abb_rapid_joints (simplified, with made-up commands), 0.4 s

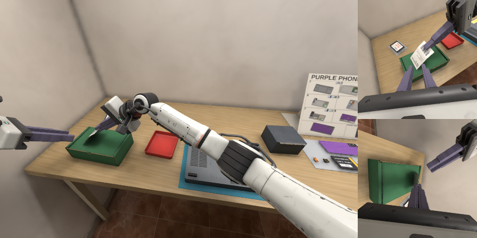R joints 64 -8 -54 56 -113 51 -115, 603 240 138, 29 79 -54, 19 51 84, 0. L joints 31 59 -12 98 -97 74 -24, 564 340 144, 54 -45 -71, -64 -77 0, 29. Torso joints 318. Base. Head -8 38. Camera 156 -12 499, 78 -11 -61, -14 -99 0
T_ROB_R: MoveAbsJ [64.3,-8.2,-54.2,56.1,-112.6,50.5,-115.3], v10, fine, tool0;
T_ROB_R: g_MoveTo 0.1;
T_ROB_L: MoveAbsJ [31.0,58.8,-11.6,97.7,-97.1,73.6,-24.4], v10, fine, tool0;
T_ROB_L: g_MoveTo 29.0;
Set_torso [317.7];
Set_base [0.0,0.0,0.0];
Set_head [-8.0,37.9];

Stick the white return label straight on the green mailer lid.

T_ROB_R: MoveAbsJ [60.9,-5.7,-55.2,58.7,-112.7,48.9,-116.4], v80, fine, tool0;
T_ROB_R: g_MoveTo 0.0;
Set_head [-8.1,38.0];
